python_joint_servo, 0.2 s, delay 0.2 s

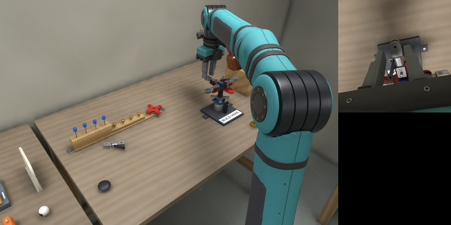R joints 34 8 87 0 85 147, 621 -383 993, 0 0 -100, -2 -100 0, 30. Camera 0 378 1499, 60 -54 -59, -66 -76 2
arm.servo_j([0.599, 0.134, 1.525, 0.000, 1.478, 2.562])
arm.gripper.move(0.030)

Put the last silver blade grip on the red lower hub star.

arm.servo_j([0.449, 0.053, 1.602, -0.001, 1.484, 2.546])
arm.gripper.move(0.036)
